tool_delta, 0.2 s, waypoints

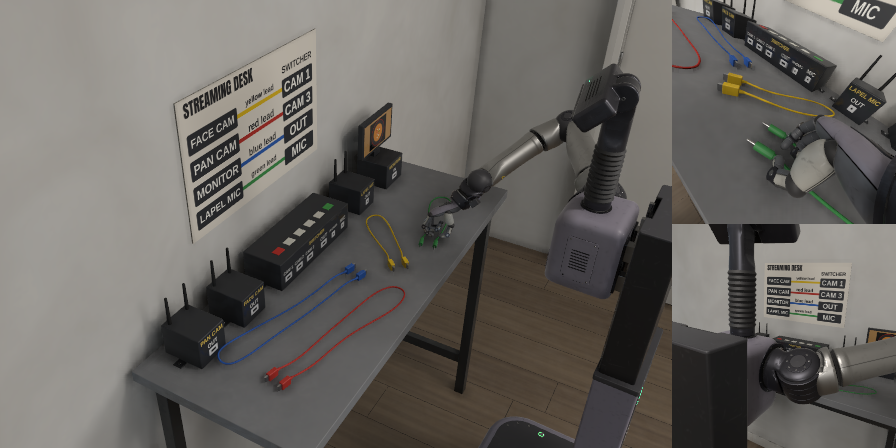R 290 1152 1638, -11 90 -42, -97 0 26, 4, tips 14 27 90, 15 52 91, 5 37 62, -8 33 55. Base. Camera 1164, 0 56 83, 100 0 0

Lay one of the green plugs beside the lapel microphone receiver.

R494500513500501501500t500500500i500500500m500500500r500500500
